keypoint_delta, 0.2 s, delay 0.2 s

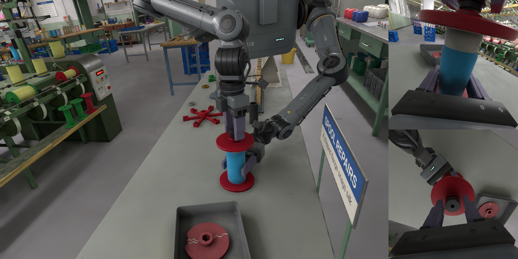R 76 357 635, 0 100 0, 38 0 -93, 47. L 70 482 628, -62 10 -78, -78 0 62, 61. Base. Camera 544, -6 47 88, 99 12 0

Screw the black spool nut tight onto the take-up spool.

R499500500508500459493500542 L500500500508499494493500506 B500500500
